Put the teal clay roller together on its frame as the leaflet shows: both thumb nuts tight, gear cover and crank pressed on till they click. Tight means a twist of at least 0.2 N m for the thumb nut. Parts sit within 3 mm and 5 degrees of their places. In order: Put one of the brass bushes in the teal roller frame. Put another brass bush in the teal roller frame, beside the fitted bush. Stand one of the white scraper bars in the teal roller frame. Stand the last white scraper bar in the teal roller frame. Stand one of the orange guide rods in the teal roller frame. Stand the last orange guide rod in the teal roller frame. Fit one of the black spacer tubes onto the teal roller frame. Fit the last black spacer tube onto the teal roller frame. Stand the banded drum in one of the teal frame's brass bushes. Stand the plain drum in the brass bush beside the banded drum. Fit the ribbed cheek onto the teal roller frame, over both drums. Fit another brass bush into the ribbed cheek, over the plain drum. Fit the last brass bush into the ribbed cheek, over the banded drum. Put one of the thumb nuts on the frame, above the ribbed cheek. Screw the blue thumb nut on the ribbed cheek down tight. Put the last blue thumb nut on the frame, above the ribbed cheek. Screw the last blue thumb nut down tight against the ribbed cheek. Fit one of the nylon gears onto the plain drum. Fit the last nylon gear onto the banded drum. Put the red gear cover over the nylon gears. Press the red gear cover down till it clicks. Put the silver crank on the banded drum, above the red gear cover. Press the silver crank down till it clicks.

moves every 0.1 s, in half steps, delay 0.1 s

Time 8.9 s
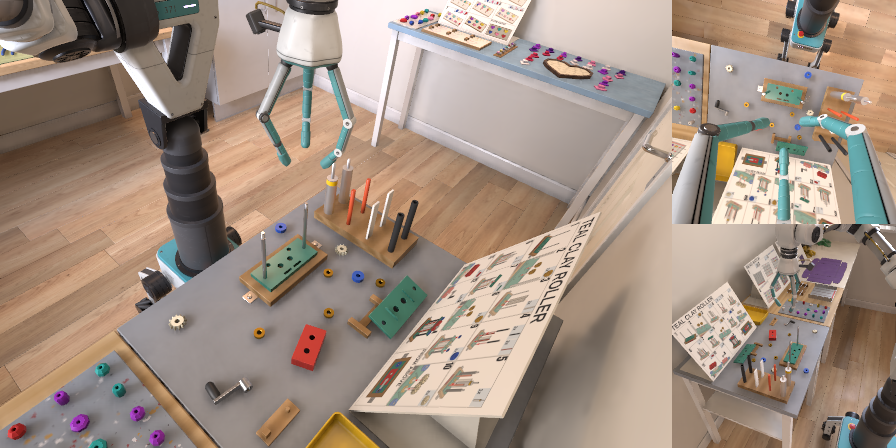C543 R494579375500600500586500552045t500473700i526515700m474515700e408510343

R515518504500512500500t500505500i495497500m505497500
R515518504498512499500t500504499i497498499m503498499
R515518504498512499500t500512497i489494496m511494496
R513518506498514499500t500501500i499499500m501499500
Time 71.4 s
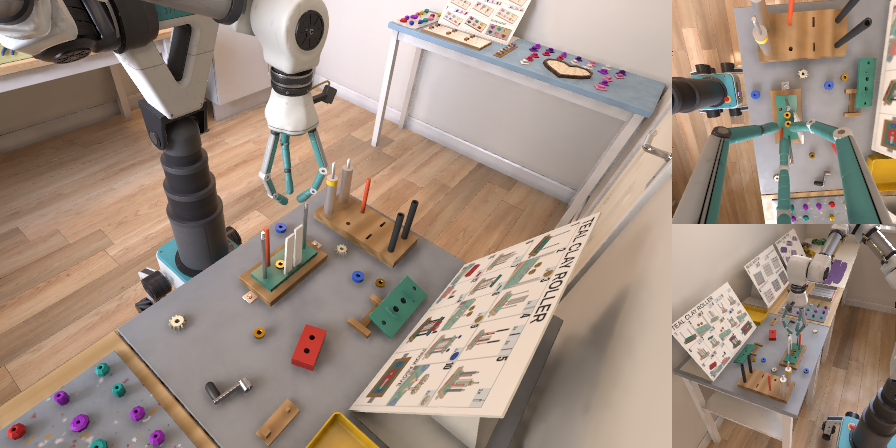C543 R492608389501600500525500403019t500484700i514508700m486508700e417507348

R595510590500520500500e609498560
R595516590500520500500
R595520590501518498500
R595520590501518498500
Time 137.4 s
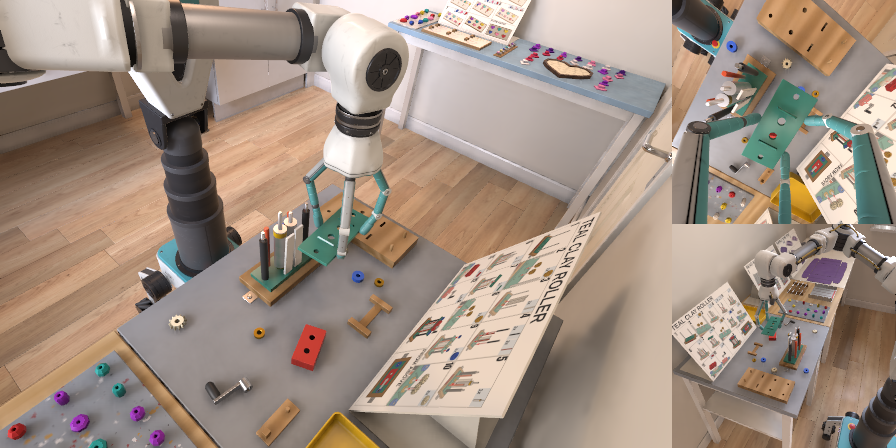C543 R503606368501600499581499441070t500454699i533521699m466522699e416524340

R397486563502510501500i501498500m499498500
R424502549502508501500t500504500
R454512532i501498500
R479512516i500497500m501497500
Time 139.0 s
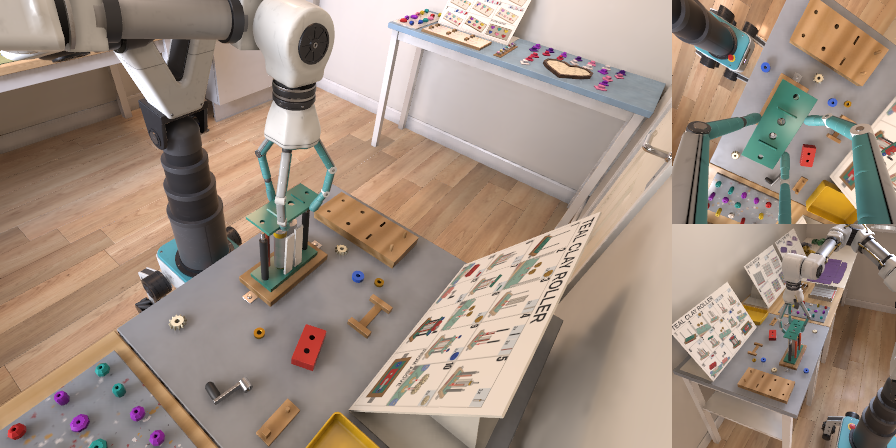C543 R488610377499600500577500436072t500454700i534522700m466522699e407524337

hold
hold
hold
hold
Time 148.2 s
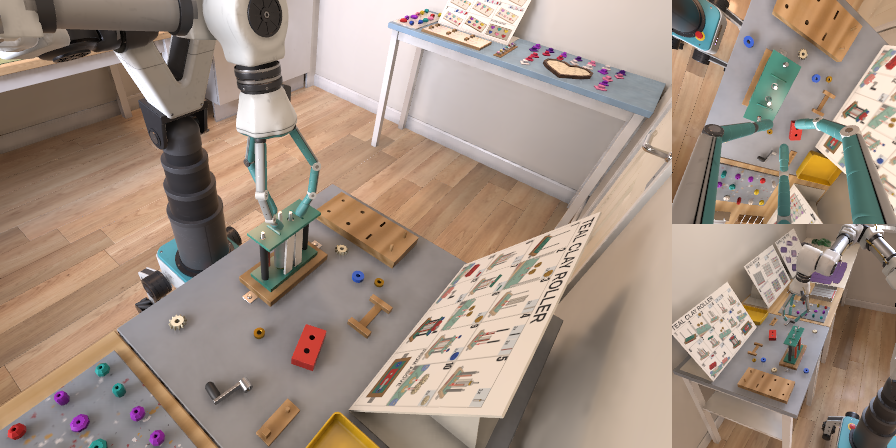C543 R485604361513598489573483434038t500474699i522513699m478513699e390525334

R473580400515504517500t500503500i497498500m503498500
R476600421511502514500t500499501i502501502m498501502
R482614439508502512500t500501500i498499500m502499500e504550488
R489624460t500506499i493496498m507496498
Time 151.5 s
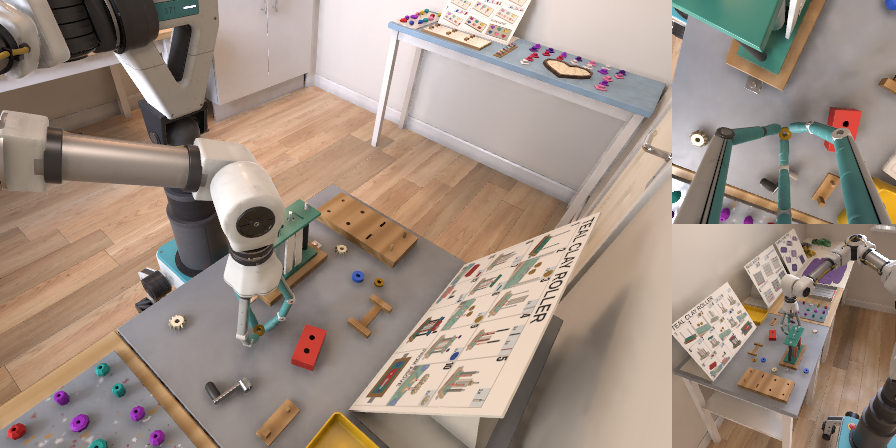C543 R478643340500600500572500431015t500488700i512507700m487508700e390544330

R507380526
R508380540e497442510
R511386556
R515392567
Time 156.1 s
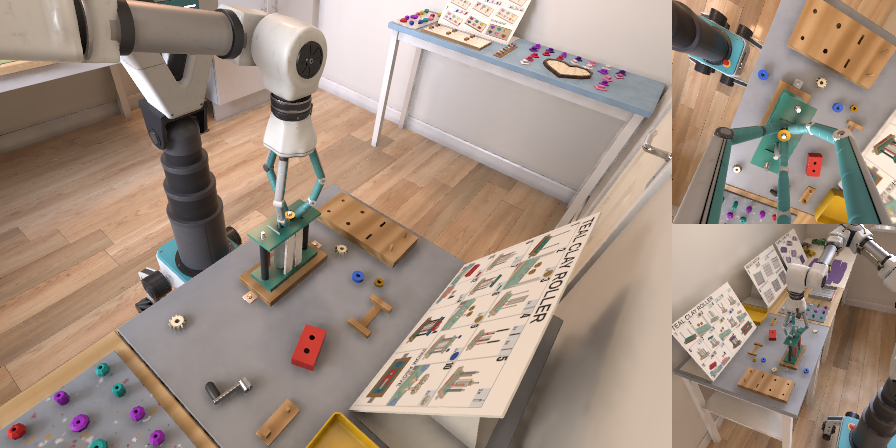C543 R487616382501600499573498431018t500486700i511508698m483509700e410524338

Ri506503501
Rt500498500i506503501
Rt500498500i507503501
R500496503i507504502
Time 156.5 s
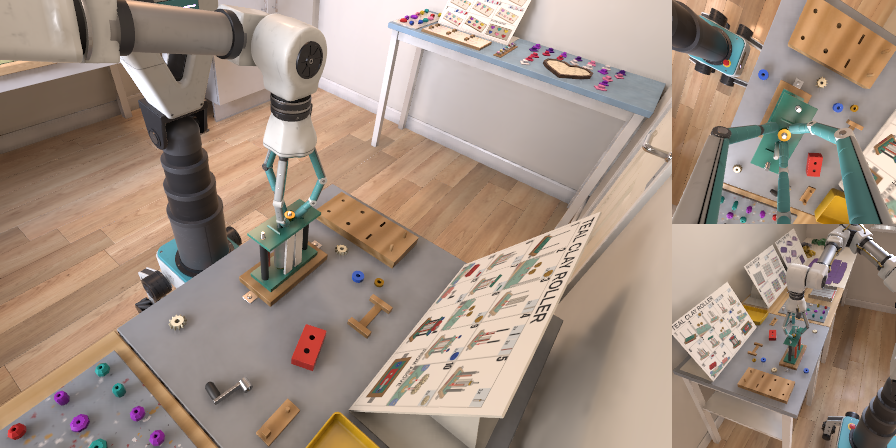C543 R487616382501600499573499431022t500483700i512509698m482510700e410524338

R500472503i507504502
R502446504i508503502
R510434503498504499500t500501500i503501501
R521444499500510500500i496498500
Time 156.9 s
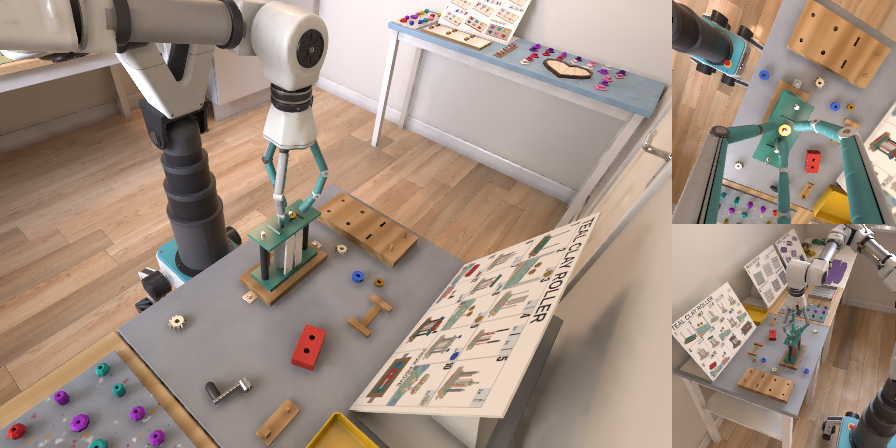C543 R488610382501600498572498431028t500482700i519512700m482510700e409521339

R548474492500524500500t500499500i496497500m501500500
R575508487500534500500t500499500m503499500
R594538483500544500500e575514522
R602554482500546500500i500499500
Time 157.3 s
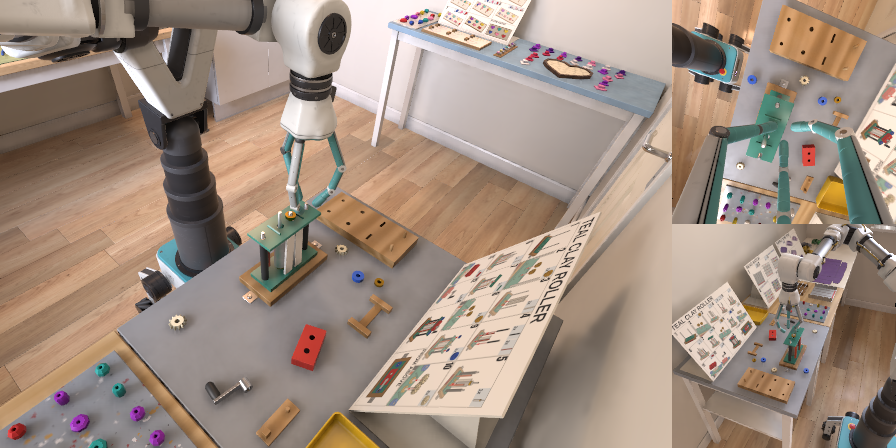C543 R499609380500600499559499419024t500482700i515510700m484509700e417521342

R602566482500548500500
R602574482501548498500
R602582482501548498500
R600588481500548497500
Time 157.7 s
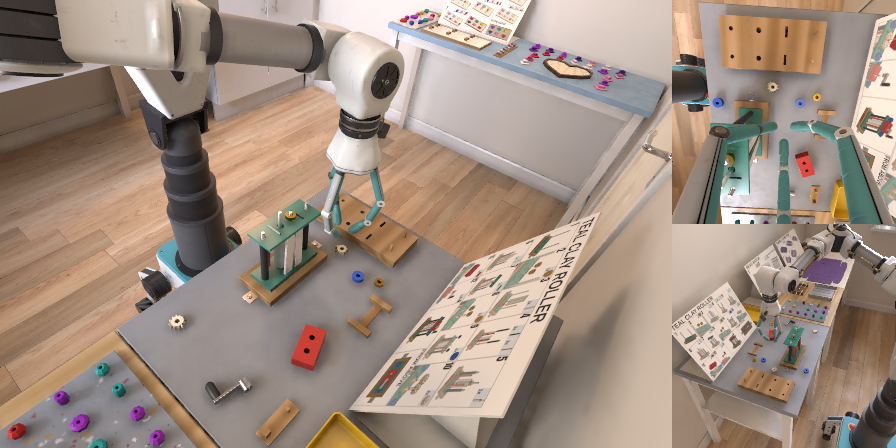C543 R516621376499600500534500406023t500482700i515509700m485509700e433528346

R596594483500546497500e582560538
R589598485500542497500
R566590489500532497500
R542576493498520499500
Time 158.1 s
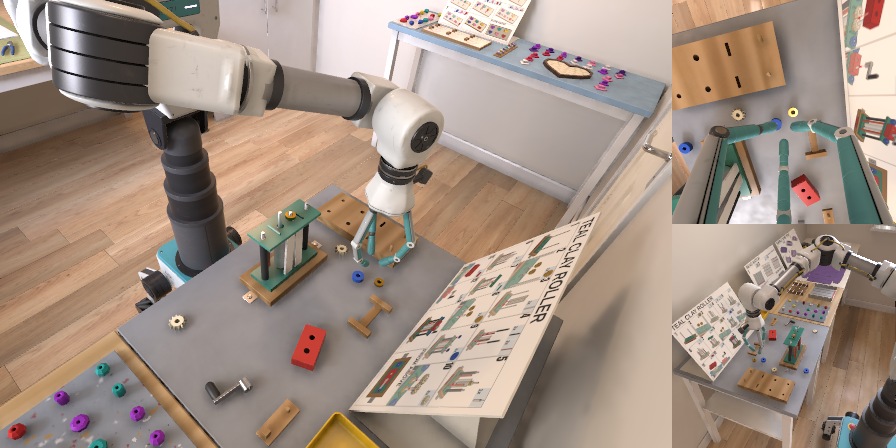C543 R533640373499600501507501400023t500482700i515509700m485509700e446539353

R520546498
R507520501
hold
hold
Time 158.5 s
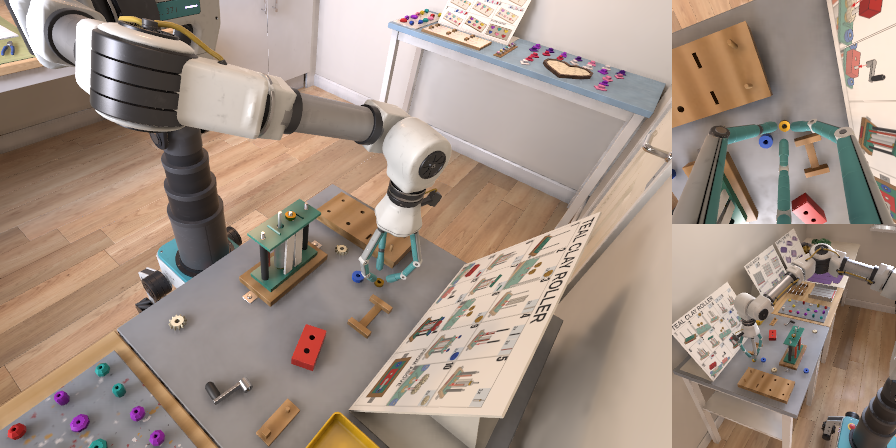C543 R535644373499600500505500400023t500482700i515509700m485509700e449543355

hold
R500514503500500497500t500496500i504502500m496502500
R500530503
R499536504
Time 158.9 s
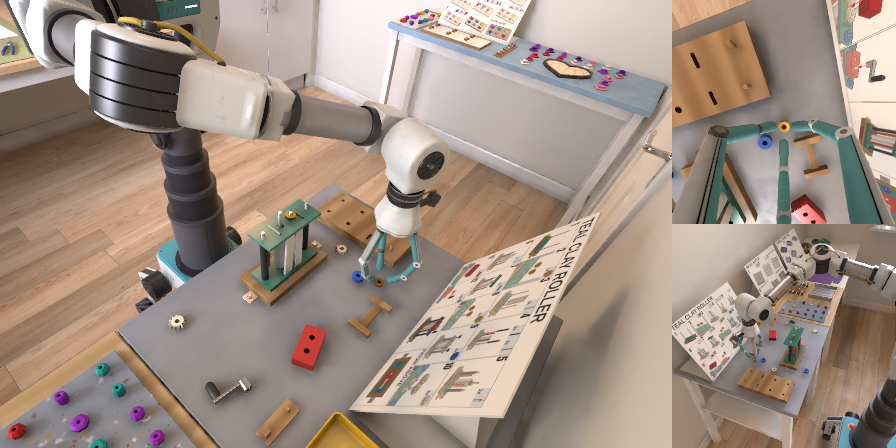C543 R535646373500600500505500400030t500478700i518511700m482510700e449544354

R499530504500502500500
R500516503
hold
hold
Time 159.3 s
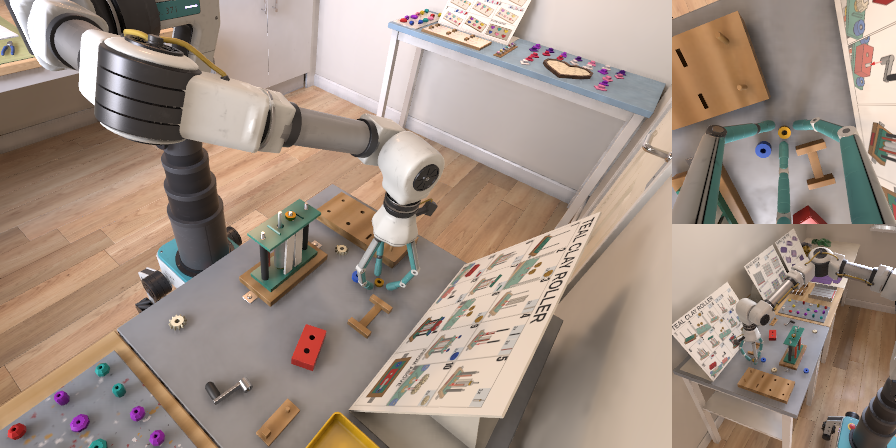C543 R535651373500600500504500400031t500478700i519511700m481511700e449547354

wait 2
Rt500506500i495497500m506497500
hold
Rt500506500m506497500
Rt500506500i495497500m506497500
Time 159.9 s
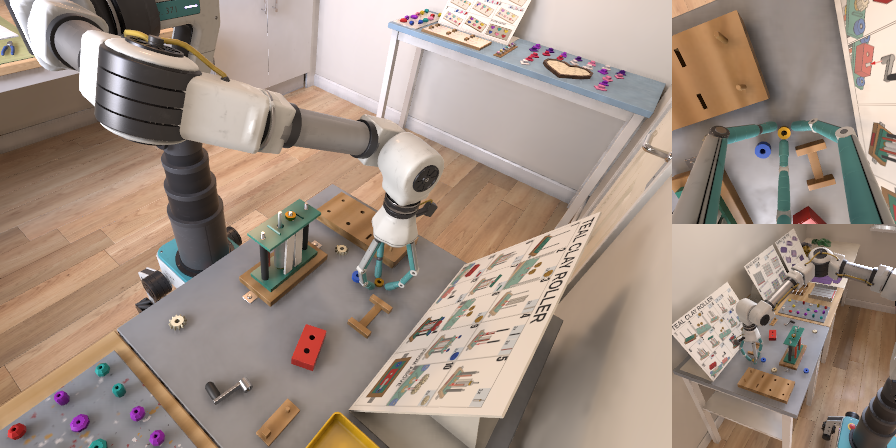C543 R535651373500600500504500400020t500483700i515509700m486508700e449547354

Rt500506500m505497500
Rt500502499i499499499m502499499
Rt500505498i494497498m507496497
hold
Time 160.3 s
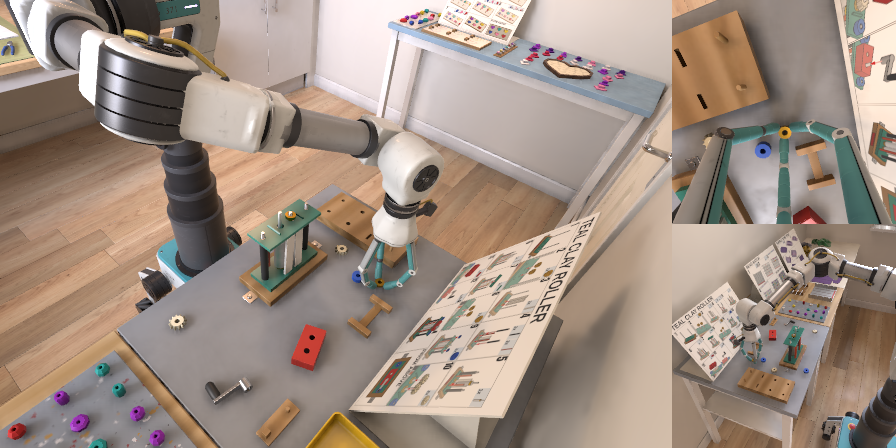C543 R535651373500600500504500400016t500486700i514508700m488507700e449547354

R500484503i494496498
R499458504e499476502
R492424504e488456496
R479396504498502499500e473436489
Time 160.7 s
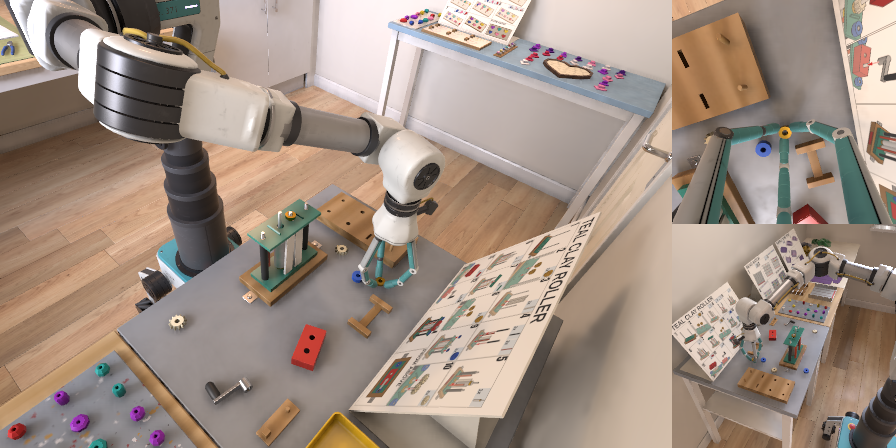C543 R535645373500600500504500400015t500487700i513508700m489507700e448543354

R461384504500506500500
R442382507500510500500
R424392508500512503500
R410400509499514502500e420432468
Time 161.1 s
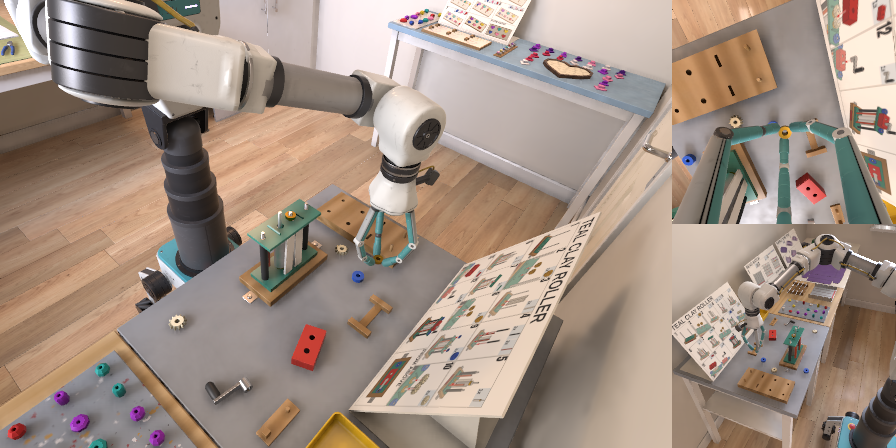C543 R528628373501600500500500400015t500487700i513508700m489507700e439530350

R400410509500514503500e414438469
R392420510502516501500e407446468
R386430510502518501500e400452470
R382438512502518501500
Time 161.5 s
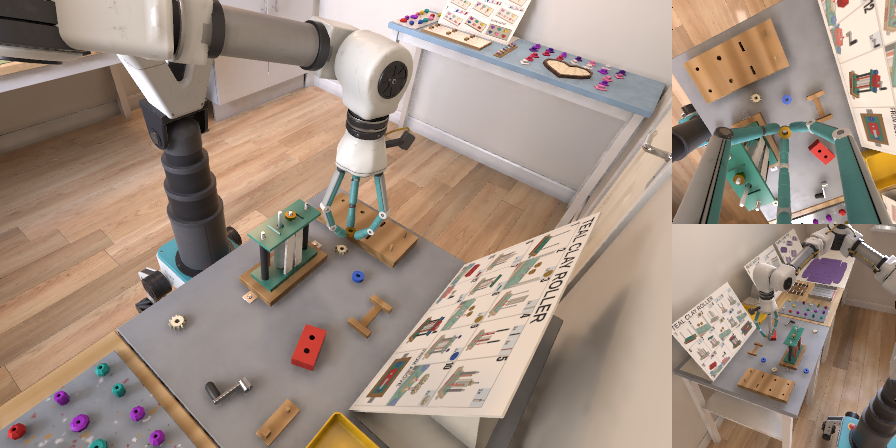C543 R508611374501600500490500401015t500487700i513508700m489507700e422520344

R381446514500518503500
R382456512500518503500
R402474510500516503500
R434496508
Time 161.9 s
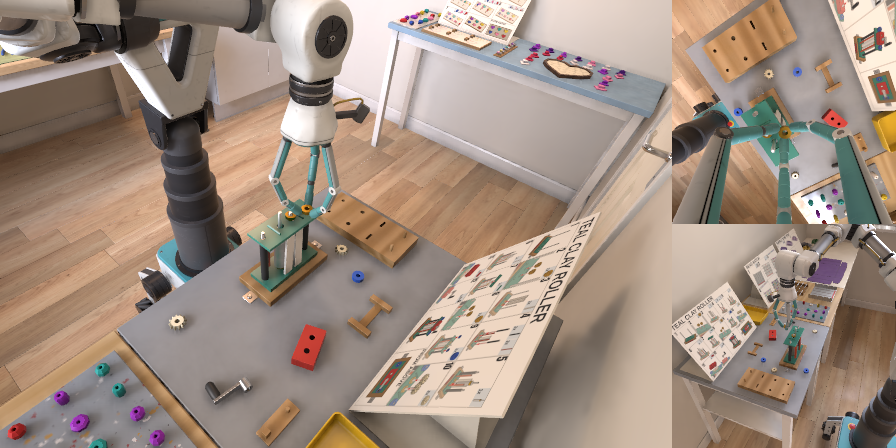C543 R490604376501600500481500402015t500487700i513508700m489507700e404515340

R467508506500506503500
R488508506i494497498
R496502505
hold
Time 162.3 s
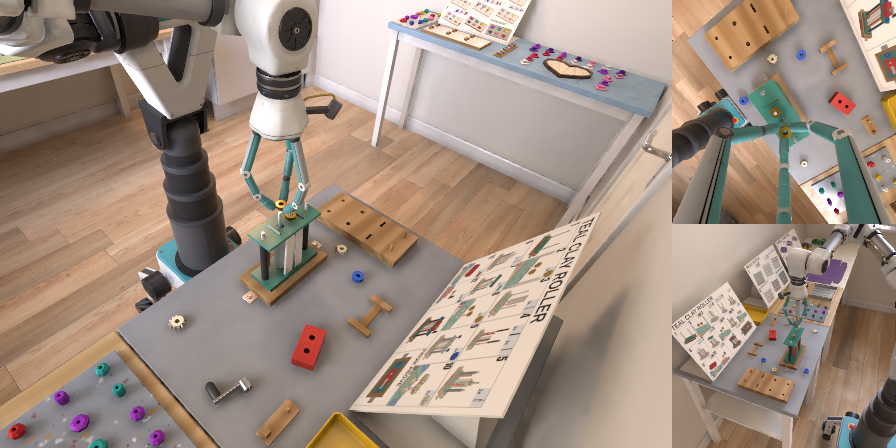C543 R484605376500600500477500403015t500487700i513508700m489507700e402515339

hold
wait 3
R499504504498500499500
R499508504
R499510504
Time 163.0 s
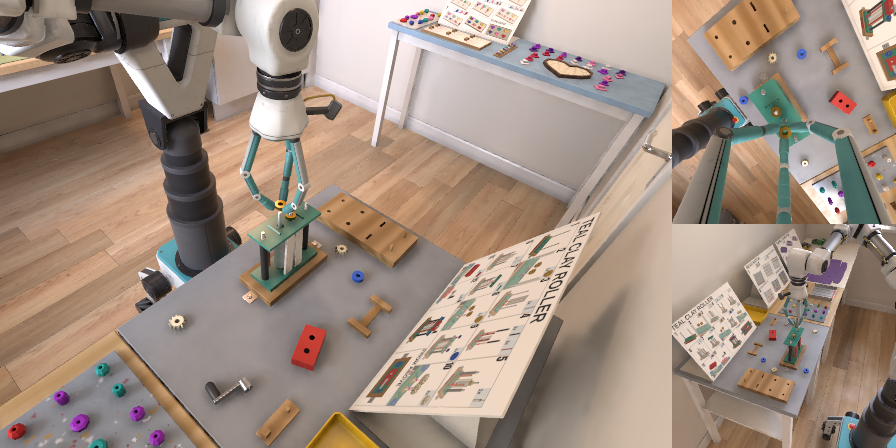C543 R483606377500600500477500403015t500487700i513508700m489507700e402516339

R499506504498500499500
R499506504
R500504503
R499506502
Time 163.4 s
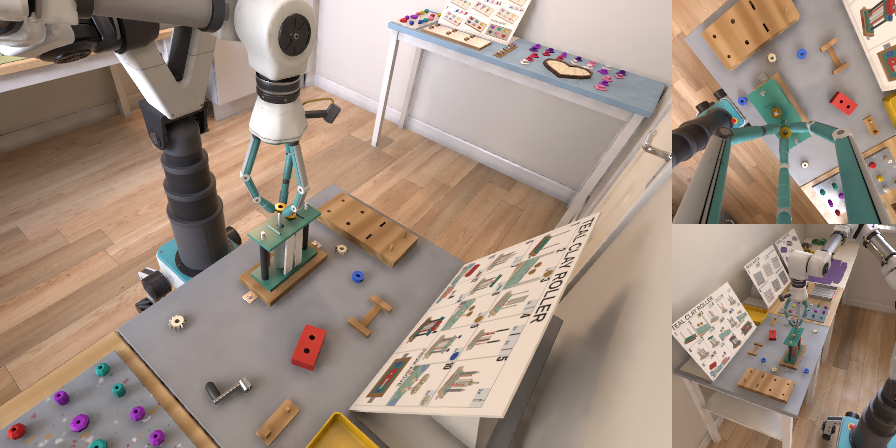C543 R483607377501600499477499403015t500487700i513508700m489507700e402516339

R500506503
hold
hold
hold
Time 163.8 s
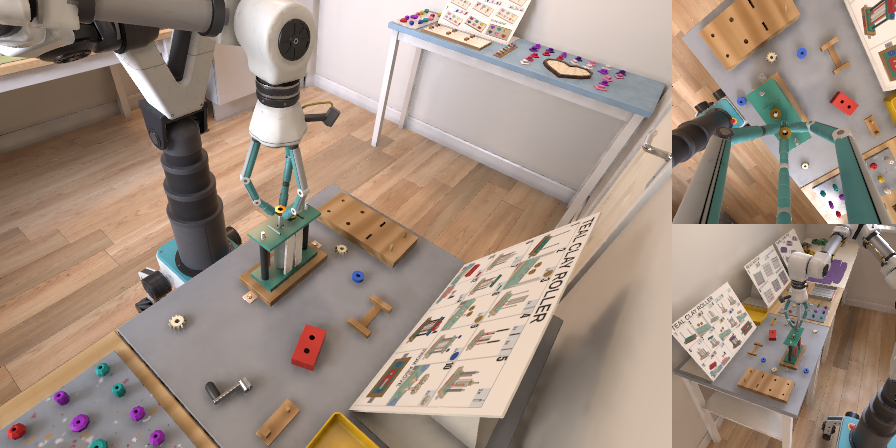C543 R483608377501600499477499403015t500487700i513508700m488507700e402517339

R500512503e497502497
R499526502t500504499m507498498
R497536503
R497534503
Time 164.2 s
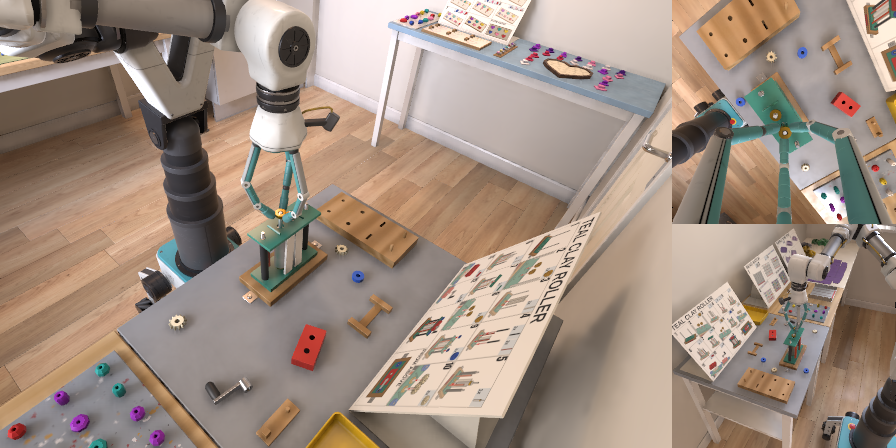C543 R483612377501600499477499403015t500487700i513508700m489508700e403518339

R500526503
R500518503
hold
hold
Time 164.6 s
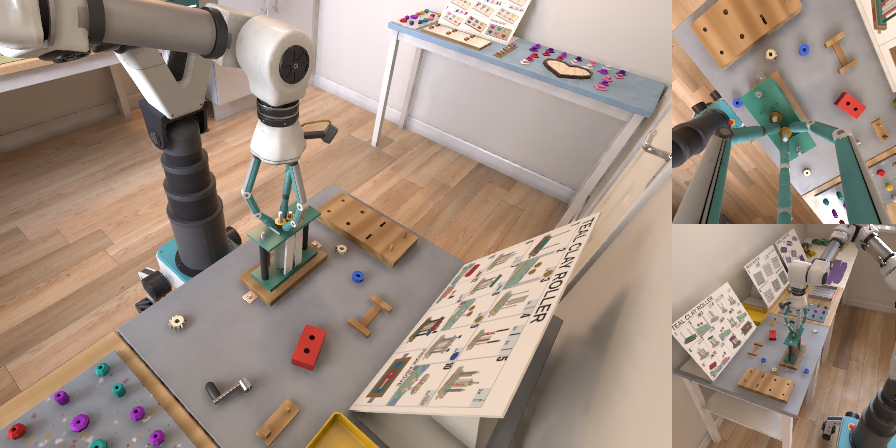C543 R483616377501600499477499403015t500487700i514508700m489507700e404519338

hold
Rt500503499i495498498m504498499
Rt500501500i498499500m501499500
Rt500499500i501500500m499500500
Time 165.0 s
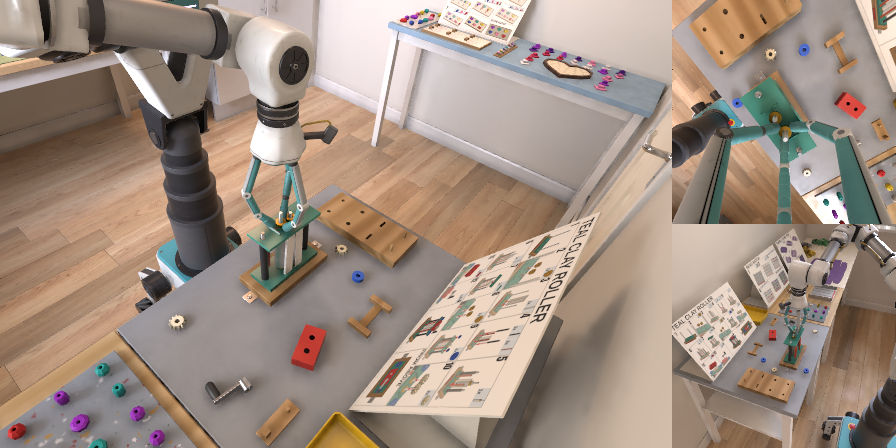C543 R483616377501600499477499403016t500486700i514508700m489507700e404519338

Ri501500500m499501500
Rt500498500i501501500m498502500
Rt500497500i502501500m497503501
Rt500496500i502501500m496503501
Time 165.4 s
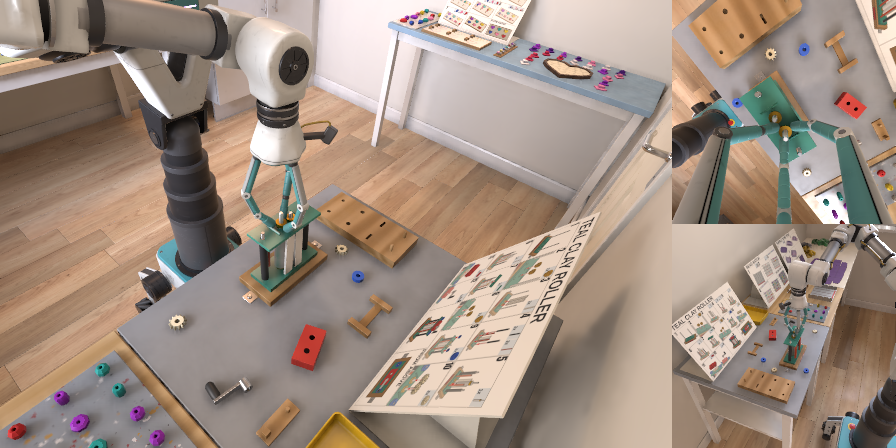C543 R483616377501600499477499403018t500484700i516509700m489506699e404520338

Rm495504501
Rt500497500i499500500m494505501
hold
R500496503m494505502
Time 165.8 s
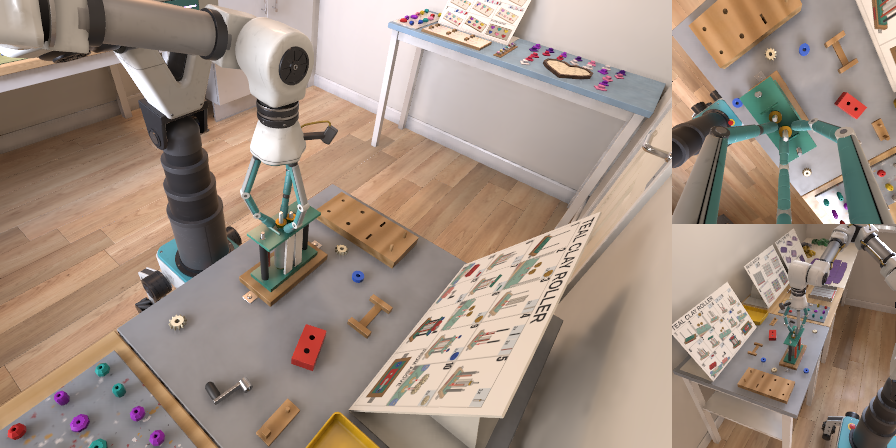C543 R483616377501600499477499403021t500482699i516509700m488507698e404520338

R500474503m493506502
R500448503
R499426507500498500500
R499418517500492500500t500501500m501498500e486468511
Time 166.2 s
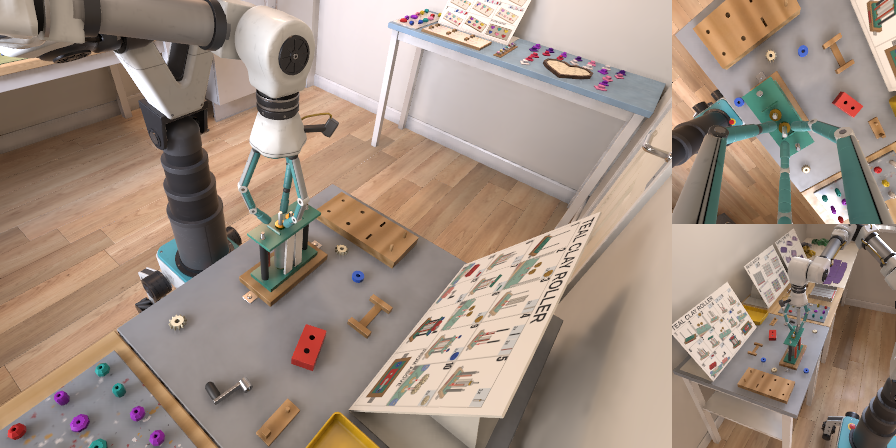C543 R483609377501600499477499403027t500481700i516509700m481513700e402517339

R497436536500482500500m503497499e497470513
R496462553500470500500i500500499m503497499e510478513
R494492570500462500500
R495512576502458501500
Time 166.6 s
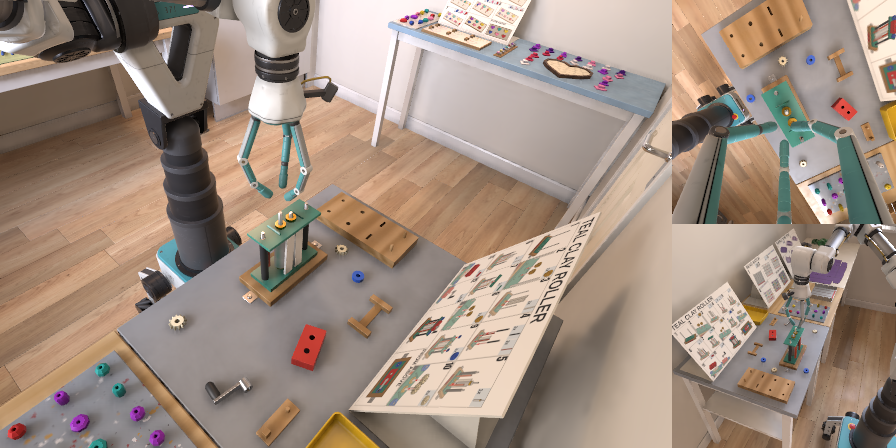C543 R483602384501600499492499400024t500482700i516509699m484510699e403512341

R494532580502456501500
R493546579502456501500
R493566579502456501500
R493582575500458500500
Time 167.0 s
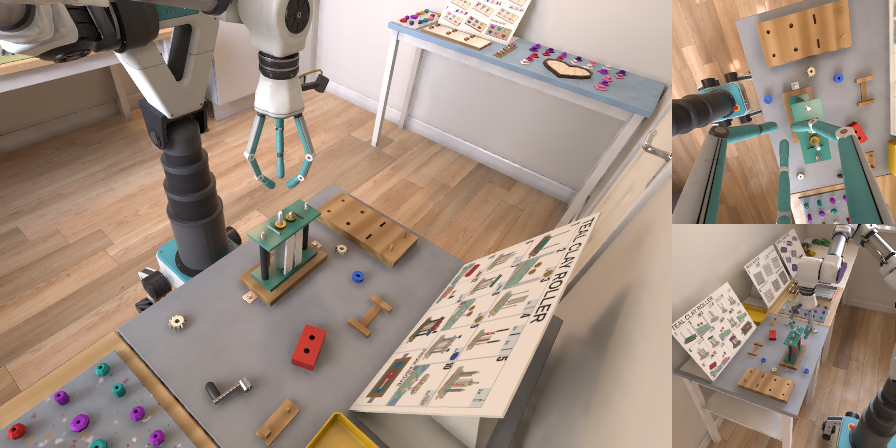C543 R482611399500600500521500402024t500482700i516509699m484510699e412514342

R495600566500464500500e563546502
R494612555500470500500e560556500
R495620537503480500500e551564498
R497620523503488500500e542576493
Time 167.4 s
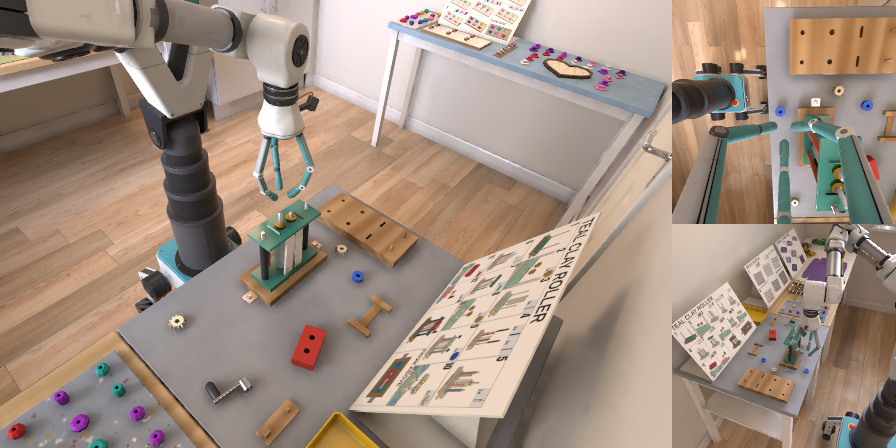C543 R481628407500600500536500407024t500482700i516509699m484510699e424523343

R498604512e529570490
R498580506e518556491
R497548503
hold
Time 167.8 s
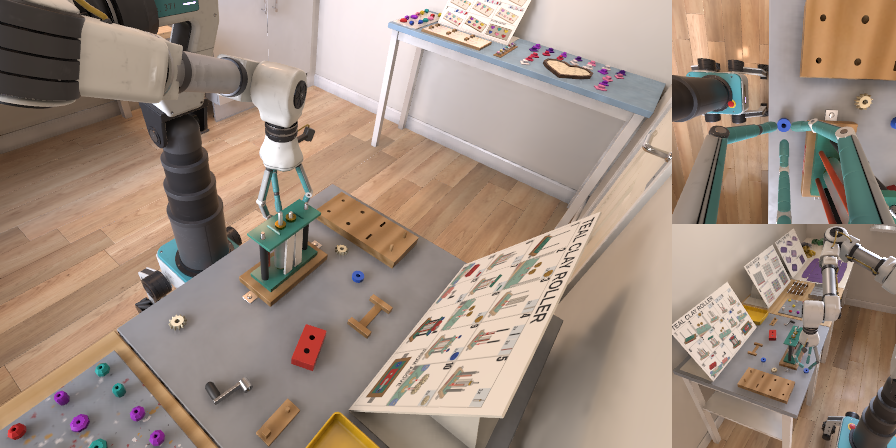C543 R481643408500600501538501408024t500482700i516509699m484510699e429533343

hold
hold
hold
R500498503
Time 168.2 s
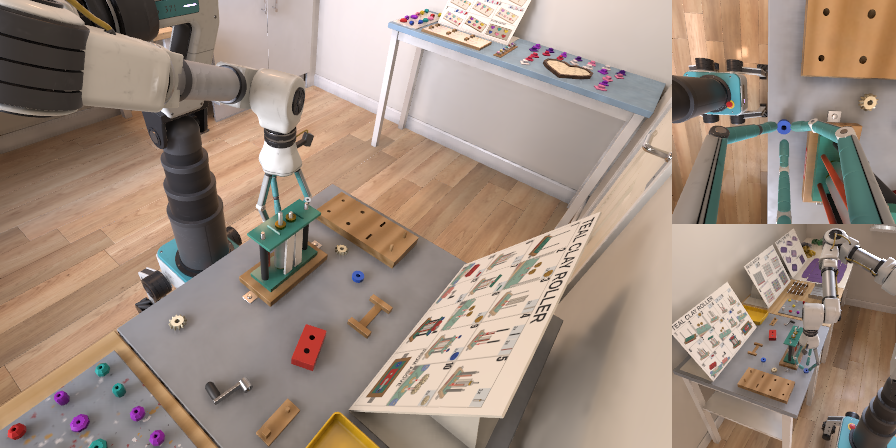C543 R481644408500600501538501408024t500482700i516509699m484510699e428533342

hold
R500500503t500497500i503501500m497501500
R500514503497500500500t500493500i506503500m494503500
R500530503
R499534504
R500530503
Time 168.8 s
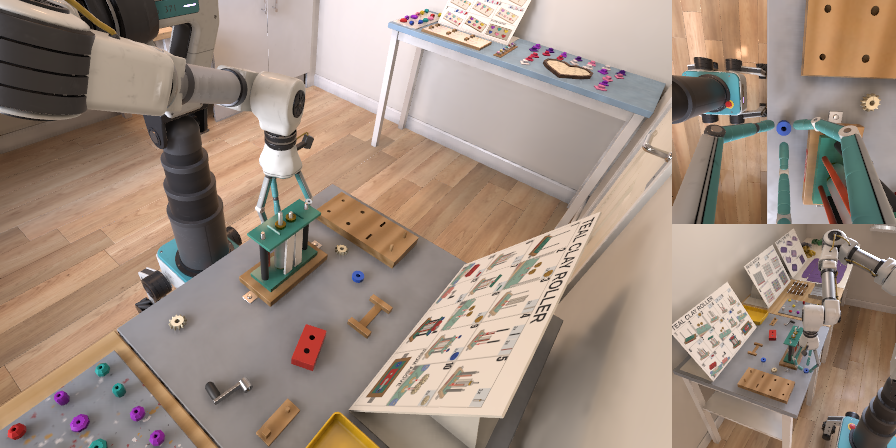C543 R481648408500600500538500408037t500475700i522512699m479512699e430536343

hold
R499508502
hold
hold
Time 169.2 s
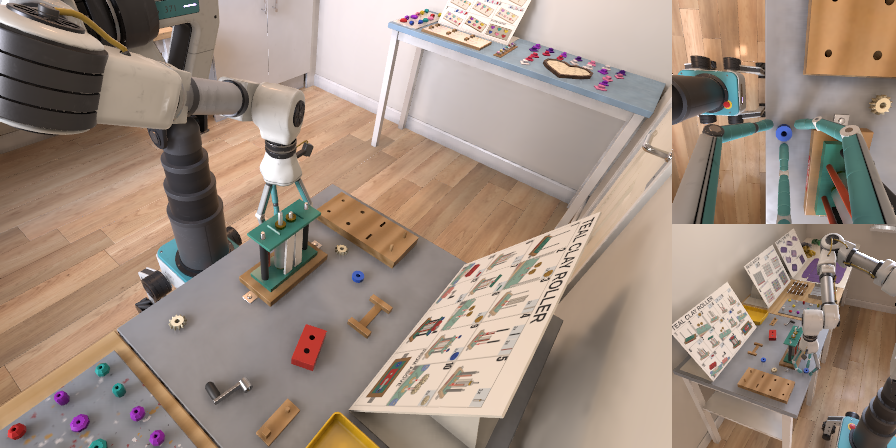C543 R481651408500600500538500408037t500475700i522512699m478513699e431538343

hold
Rt500505500i496498500m504498500
hold
Rt500505500i496498500m504498500
Rt500505500i496498500m504498500
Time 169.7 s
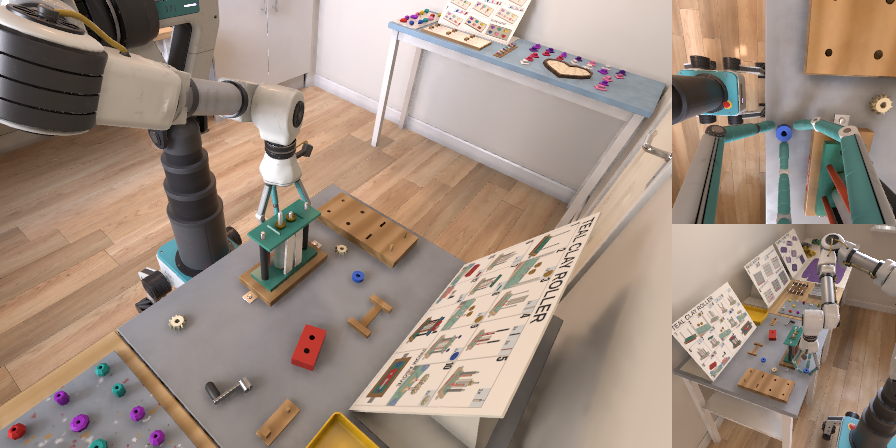C543 R481651408500600500538500408029t500479700i518511699m482511699e431538342

Rt500505500i496498500m504498500
Rt500505500i496498500m504497500
Rt500501500i499500500m501499500
R500498503t500505498i494496498m506496498
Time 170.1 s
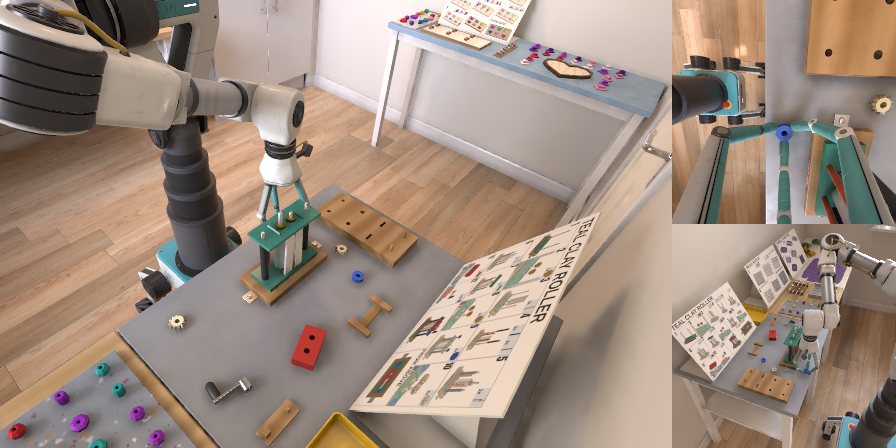C543 R481651408500600500538500408023t500483700i516509700m484509700e431538342

R500484503t500506497i493496497m507496497
R500458503t500507498i492495497m508495497
R500426503i493495498e479448504
R502396501500498500500t500506499e468430502
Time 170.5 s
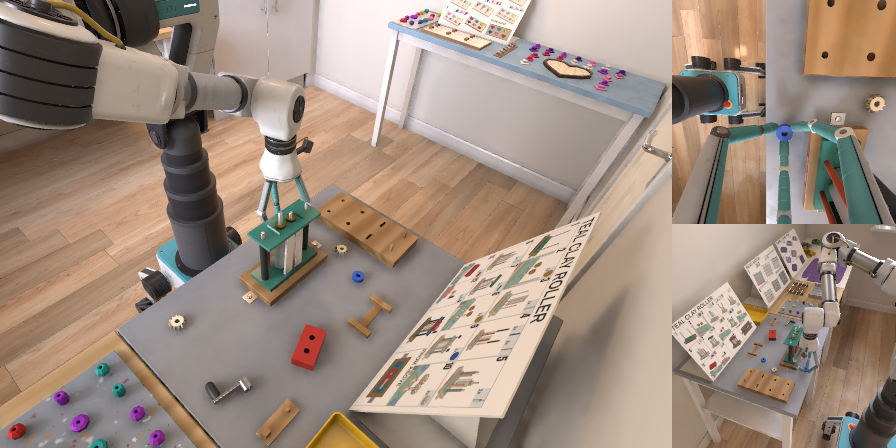C543 R481645408500600500538500408021t500484699i515509699m485509699e429534343

R505378497500494500500e459424503
R509370489499488502500e455424505
R515376481499478502500e457434506
R524384471500468503500
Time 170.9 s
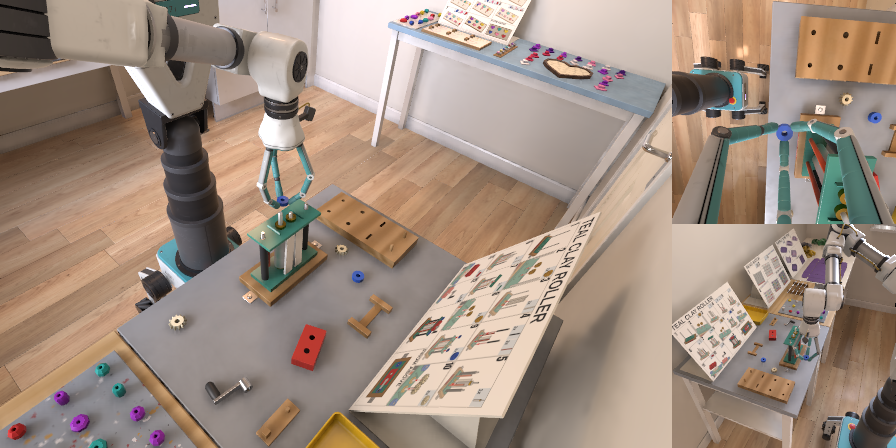C543 R482624406501600499544499410021t500484700i515509699m485509699e422521344

R530400463500460503500
R533422460502456501500
R536444459500454500500
R537462458500454500500
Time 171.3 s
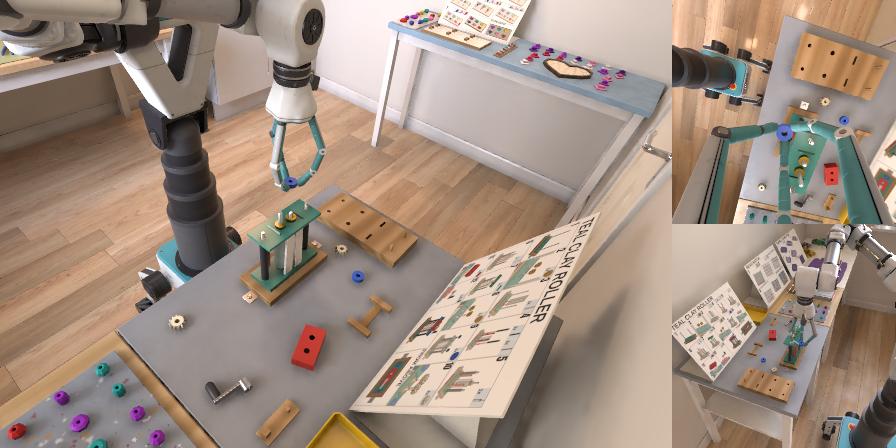C543 R488609398500600500568500426021t500484700i515509699m485509699e417517343

R537480458499456502500
R533494460497458500500
R526508467498466499500
R518516478498476499500
